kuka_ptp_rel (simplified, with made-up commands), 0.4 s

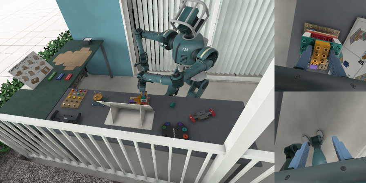R joints 99 66 -117 131 -101 73 75, 327 -251 117, 0 0 -100, -15 -99 0, 56. L joints 88 5 -101 73 91 -78 29, 490 -32 120, 1 -1 -100, 63 78 0, 38. Torso joints 408. Base. Camera 941 820 1129, -29 -64 -71, -84 53 -13

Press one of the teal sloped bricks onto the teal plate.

R: PTP_REL {A1 -0.05, A2 0.01, A3 -0.03, A4 0.03, A5 -0.10, A6 -0.04, A7 0.04}
L: PTP_REL {A1 0.58, A2 0.13, A3 0.45, A4 0.32, A5 0.36, A6 -0.65, A7 0.09}
L: GRIP(45.3)
